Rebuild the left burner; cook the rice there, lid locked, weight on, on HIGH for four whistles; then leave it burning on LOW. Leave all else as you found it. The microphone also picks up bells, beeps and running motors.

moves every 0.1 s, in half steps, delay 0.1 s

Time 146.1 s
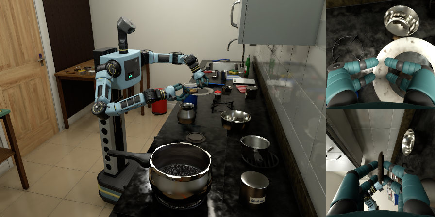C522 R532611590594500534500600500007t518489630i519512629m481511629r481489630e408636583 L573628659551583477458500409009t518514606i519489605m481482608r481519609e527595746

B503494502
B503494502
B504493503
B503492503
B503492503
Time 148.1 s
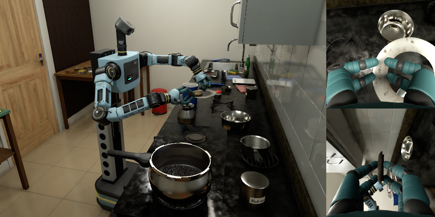C522 R537611576592500538500600500007t518489630i519512629m481511629r481489630e414636563 L574628647552583479463500407009t518514606i519489605m481482608r481519609e525595731

B505489504
B505490504
Rm500468479r500536474 B505490504
B504490503
B504490503
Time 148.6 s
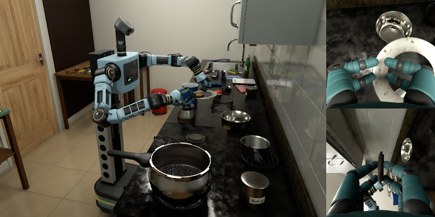C522 R538611572592500540500600500007t518489630i519512629m481511629r481489630e415636557 L575628643552583480464500407009t518514606i519489605m481482608r481519609e524595727

B504491503
B504491504
B504492504
B504492503
B504492503
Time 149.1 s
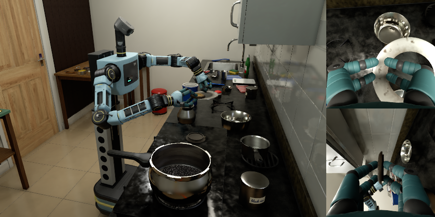C522 R540611568591500541500600500007t518489630i519512629m481511629r481489630e417636551 L575628640553583481465500406009t518514606i519489605m481482608r481519609e523595723

B504492503
B503493503
B503494502
B502494502
B503494502
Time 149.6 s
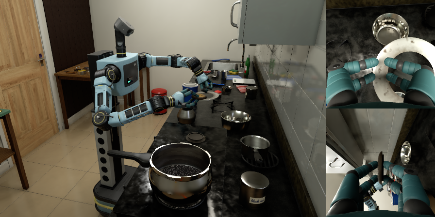C522 R541611565591500542500600500007t518489630i519512629m481511629r481489630e418636547 L576628637553583481466500406009t518514606i519489605m481482608r481519609e523595720

B502495502
B502496502
B502496501
B502496501
hold
